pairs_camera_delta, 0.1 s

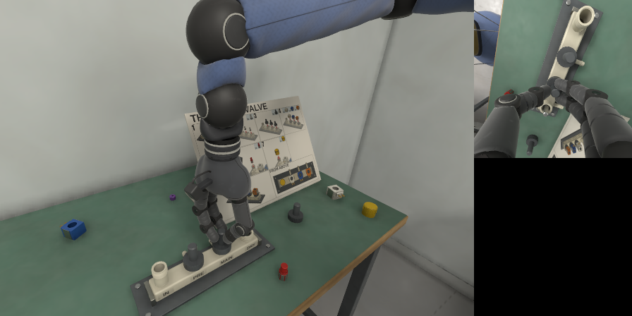R -28 150 486, -2 89 45, -79 -29 54, 5, tips 0 -14 176, 15 12 179, -15 15 179. Base. Camera 439, 2 -89 -45

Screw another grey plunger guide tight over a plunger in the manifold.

position x=+0 y=+0 z=+0 rotation rx=+0.0 ry=-3.4 rz=-1.7 grip=+5 thumb thumb_x=+0 thumb_y=-3 thumb_z=+0 index index_x=+0 index_y=+3 index_z=+0 middle middle_x=+0 middle_y=+3 middle_z=+0
